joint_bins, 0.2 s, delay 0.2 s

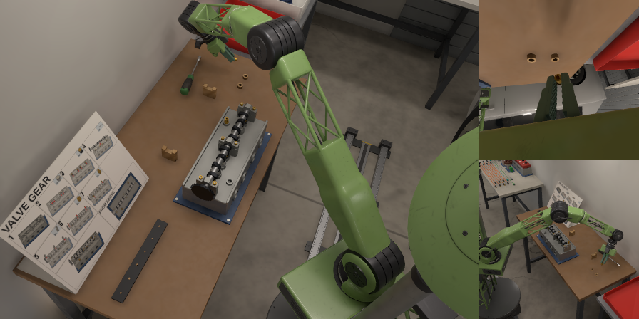R joints -3 53 67 -33 86 -47, 977 -87 86, -33 -56 -76, 86 -50 0, 11. Torso joints 548. Base. Camera -64 686 1205, 45 -39 -81, -53 -84 11

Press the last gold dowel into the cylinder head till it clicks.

128 128 128 128 128 128 0 128 126 131 128
